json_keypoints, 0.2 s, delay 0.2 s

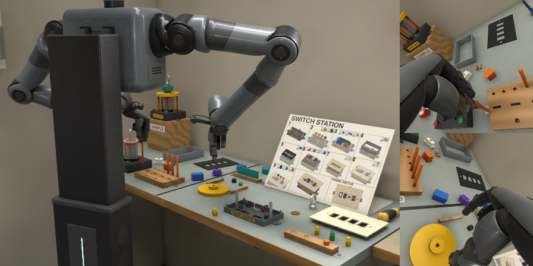R 340 -209 142, 0 0 -100, 93 37 0, 46, tips 16 4 123, 27 88 125, 6 44 75, -13 40 66. L 386 129 164, 1 -1 -100, -100 4 -1, 0, tips 17 -38 123, 24 -53 125, 6 -51 124, -13 -41 62. Base. Camera -1152 -834 581, 89 41 -21, 42 -91 -1
{"right": {"points": [339.7, -209.1, 261.6, 309.2, -221.2, 141.5, 370.5, -196.7, 141.6], "thumb": [16.3, 3.5, 123.3], "index": [27.3, 88.3, 125.1], "middle": [5.6, 43.6, 74.8], "ring": [-13.1, 40.2, 66.3]}, "left": {"points": [384.6, 130.9, 284.1, 376.2, 129.6, 164.0, 396.2, 128.8, 164.3], "thumb": [16.6, -37.8, 123.3], "index": [24.1, -53.4, 124.6], "middle": [5.6, -51.3, 124.4], "ring": [-13.3, -41.3, 61.8]}, "base": [0.0, 0.0, 0.000]}

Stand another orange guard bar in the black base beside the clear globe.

{"right": {"points": [340.4, -209.2, 261.4, 309.8, -221.4, 141.4, 371.1, -196.9, 141.5], "thumb": [16.4, 3.6, 123.4], "index": [26.8, 88.0, 125.1], "middle": [5.6, 43.8, 74.5], "ring": [-13.2, 40.2, 66.4]}, "left": {"points": [388.9, 191.3, 291.0, 381.8, 188.5, 170.8, 401.2, 193.6, 171.2], "thumb": [17.6, -42.8, 121.8], "index": [24.2, -50.5, 123.5], "middle": [5.6, -48.8, 123.2], "ring": [-13.2, -41.4, 61.8]}}
